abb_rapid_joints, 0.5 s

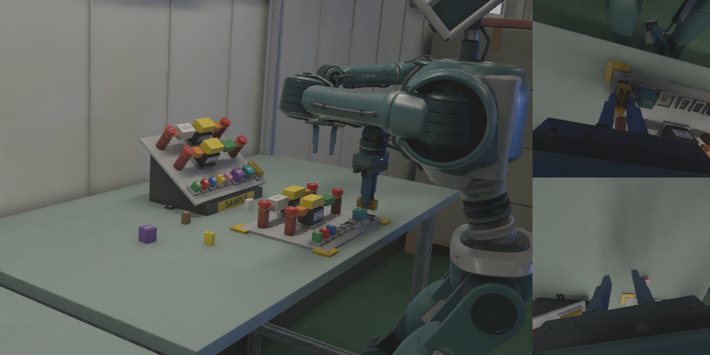R joints 111 73 -112 114 -86 86 -55, 398 -347 127, 0 -1 -100, -100 -7 0, 36. L joints 91 -15 -101 102 -92 79 -76, 228 -141 56, 1 0 -100, 24 97 0, 19. Torso joints 368. Base. Camera -12 1431 480, 30 -92 -24, -94 -32 7
T_ROB_R: MoveAbsJ [110.6,73.0,-111.5,113.6,-85.5,86.3,-54.6], vmax, fine, tool0;
T_ROB_R: g_MoveTo 35.8;
T_ROB_L: MoveAbsJ [91.1,-15.2,-101.2,102.2,-91.7,78.9,-76.1], vmax, fine, tool0;
T_ROB_L: g_MoveTo 18.9;
Set_torso [367.7];
Set_base [0.0,0.0,0.0];

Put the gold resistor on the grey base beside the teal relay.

T_ROB_L: MoveAbsJ [90.1,-15.6,-102.6,101.4,-92.6,78.0,-76.6], vmax, fine, tool0;
T_ROB_L: g_MoveTo 0.5;
Set_base [0.0,0.2,0.0];
